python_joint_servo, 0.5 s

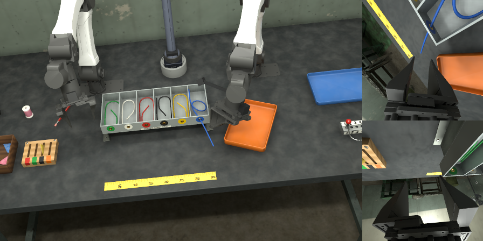R joints -8 -23 126 44 77 -20, 325 -312 120, 54 15 -83, -27 96 0, 75. L joints 18 4 108 43 79 60, 384 121 105, 32 -30 -90, -56 70 -44, 36. Camera 1309 38 1225, -65 -2 -76, 7 99 -8
right.servo_j([-0.136, -0.395, 2.207, 0.772, 1.344, -0.342])
right.gripper.move(0.075)
left.servo_j([0.314, 0.078, 1.894, 0.754, 1.379, 1.043])
left.gripper.move(0.036)

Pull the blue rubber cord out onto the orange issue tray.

left.servo_j([0.337, 0.090, 1.921, 0.705, 1.379, 1.075])
